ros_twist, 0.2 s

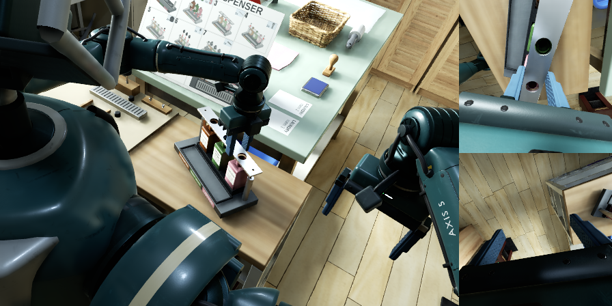R 358 -341 1079, 0 0 -100, 1 100 0, 110. L 499 -19 940, 0 -1 -100, 93 -37 0, 35. Base. Camera -88 -310 1536, 64 34 -69, 59 -79 16

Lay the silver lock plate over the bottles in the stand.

right_twist: {linear: {x: 0.000, y: 0.000, z: 0.000}, angular: {x: 0.00, y: 0.00, z: 0.00}}
right_gripper: {position: 0.110}
left_twist: {linear: {x: 0.002, y: 0.001, z: -0.046}, angular: {x: 0.00, y: 0.00, z: 0.00}}
left_gripper: {position: 0.001}
cmd_vel: {linear: {x: 0.000, y: 0.000}, angular: {z: 0.00}}
